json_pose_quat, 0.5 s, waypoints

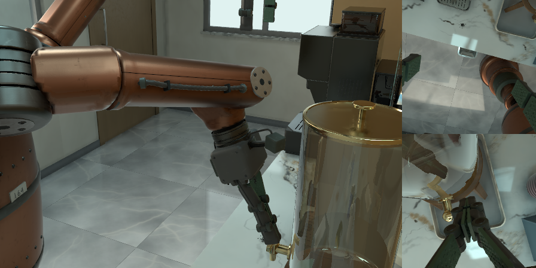R 599 239 286, 42 1 -91, 3 -100 1, 0. L 450 545 597, 0 0 -100, 0 -100 0, 138. Camera 770 -383 735, -41 83 -38, 89 45 0
{"right": {"position": [0.599, 0.239, 0.286], "rotation": [0.001, -0.977, -0.017, -0.213], "gripper": 0.000}, "left": {"position": [0.450, 0.545, 0.597], "rotation": [0.000, -1.000, 0.000, 0.000], "gripper": 0.138}}

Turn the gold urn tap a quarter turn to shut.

{"right": {"position": [0.604, 0.241, 0.258], "rotation": [0.001, -0.977, -0.010, -0.213]}}
